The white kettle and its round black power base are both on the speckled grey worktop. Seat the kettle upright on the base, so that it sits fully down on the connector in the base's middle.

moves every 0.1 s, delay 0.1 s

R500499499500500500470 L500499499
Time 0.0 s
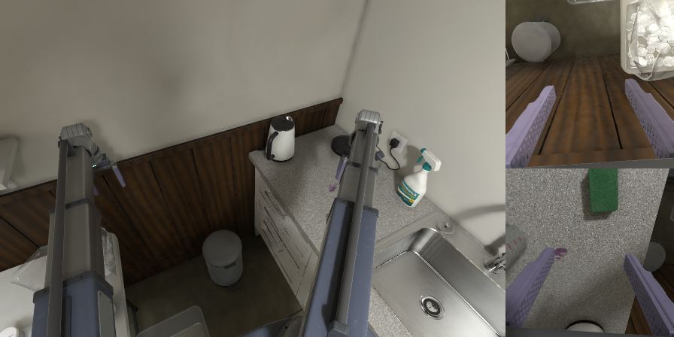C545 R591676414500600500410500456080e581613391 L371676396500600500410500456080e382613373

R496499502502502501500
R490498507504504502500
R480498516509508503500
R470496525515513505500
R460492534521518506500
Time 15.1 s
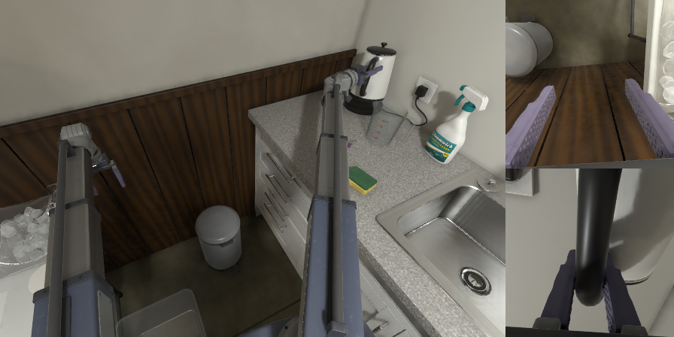C545 R628610502584493553447506585024e570613444 L371676396500600500410500456080e382613373

R499490501
hold
hold
hold
R499492497
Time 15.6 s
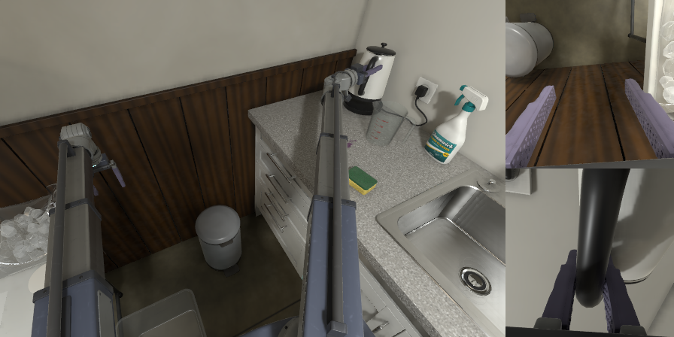C545 R628610503584492553447506585023e570613445 L371676396500600500410500456080e382613373

R499496497e501504500 L500502498e501504500
R499503498e501512500 L500510498e501512500
R499511498e501520501 L500518499e500520501
R499512498e501520501 L499519499e500520501
R499506498e501514500 L499513499e500514501
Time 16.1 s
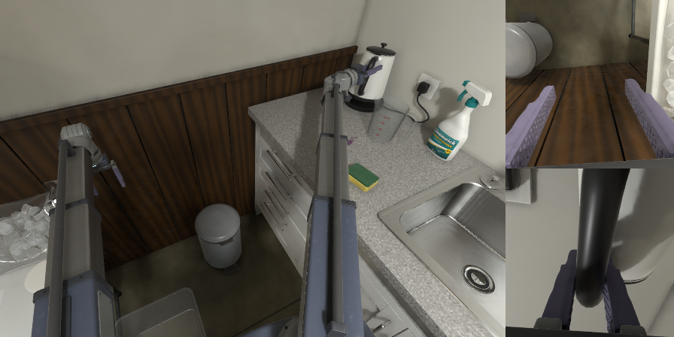C545 R628610503584492553447506585023e570612445 L371676396500600500410500456080e382612373

Re501505500 L499503498e500505500
hold
hold
R502490499
R504491501
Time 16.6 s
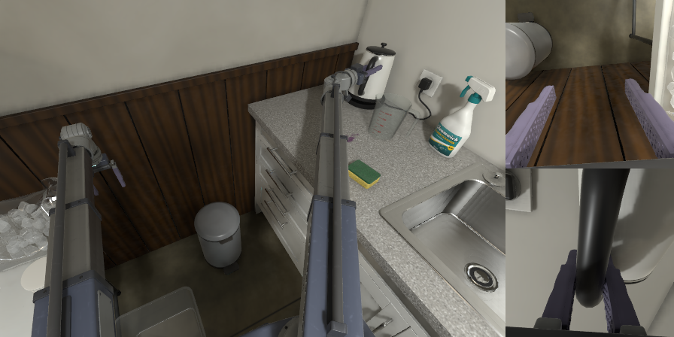C545 R628609503584492553447506585023e570613445 L371676396500600500410500456080e382613373

R507491503
R507491503
R505493501503500498500
R502495499503500499500
R498499496503500501500
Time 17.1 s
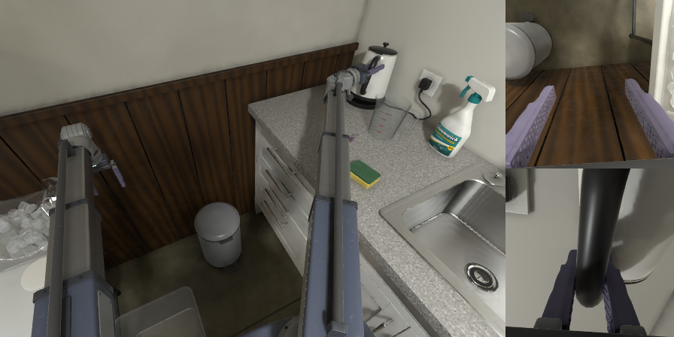C545 R631610505584493553447506585023e572613447 L371676396500600500410500456080e382613373

R497503495502500502500
R495507495501500504500
R495511494499500505500
R496513494499501505500
R498513494499501505500
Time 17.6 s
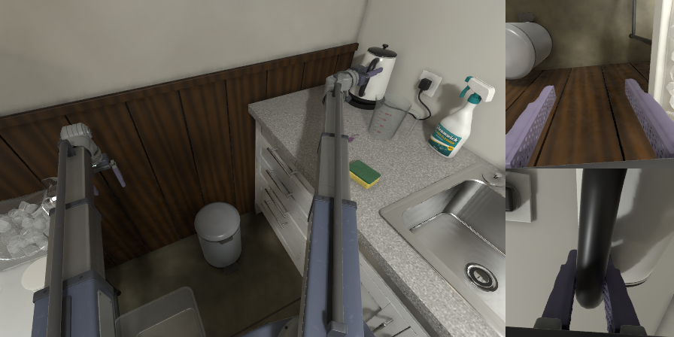C545 R630613504585498553447503585023e571613446 L371676396500600500410500456080e382613373

R498512496499501505500
R499510497499500504500
R499507497
R500505497500500502500
R500503498
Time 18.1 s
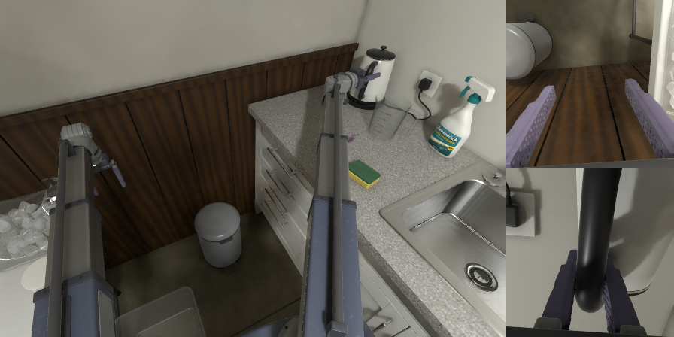C545 R629617503585505553447502585023e570613445 L371676396500600500410500456080e382613373

hold
hold
hold
R500503499498501502510
R499504498
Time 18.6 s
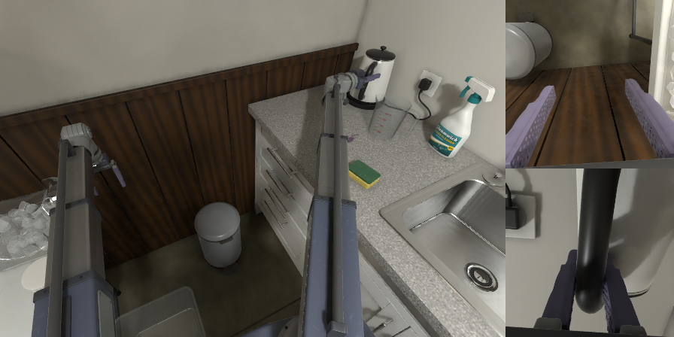C545 R629617502585506553447502585023e570613445 L371676396500600500410500457080e382613373

R499503499
R499502499499500502500
hold
R498500498
R493499494
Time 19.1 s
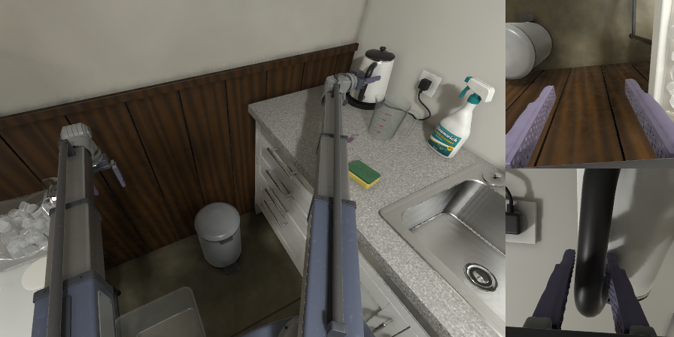C545 R629619502585509552447503585033e570613445 L371676396500600500410500456080e382613373

R485498490500500500540
R474498483500500500540
R466498478500500500538
R461498476
R463498476
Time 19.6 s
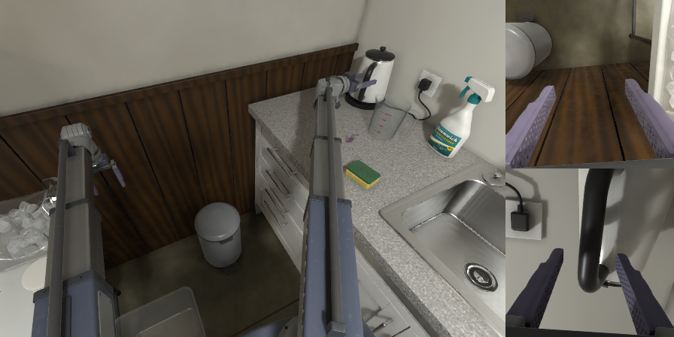C545 R618620496585509552447503585064e562613439 L371676396500600500410500456080e382613374

R469498480 L500499499
R477498485
R487498492
hold
hold
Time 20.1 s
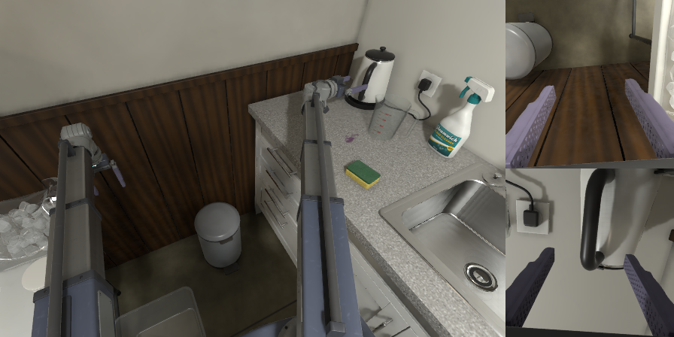C545 R606620489585509552447503585079e550613431 L371676396500600500410500456080e382613374

hold
hold
hold
R499499498
hold
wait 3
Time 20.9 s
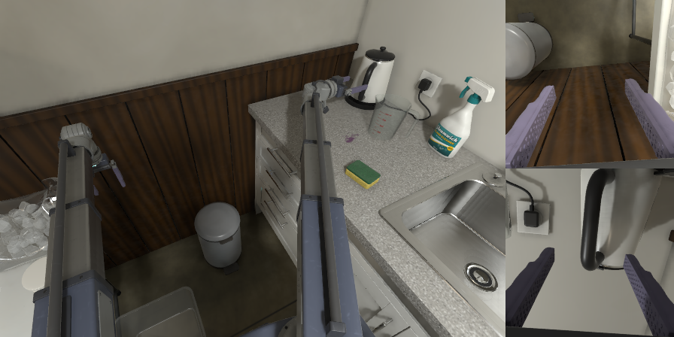C545 R606620489585509552447503585079e550613431 L371676396500600500410500456080e382613373

hold
hold
hold
hold
hold
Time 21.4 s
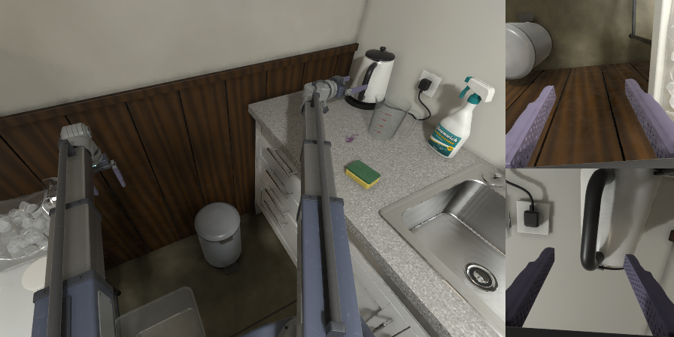C545 R606620489585509552447503585079e550613431 L371676396500600500410500456080e382613373

hold
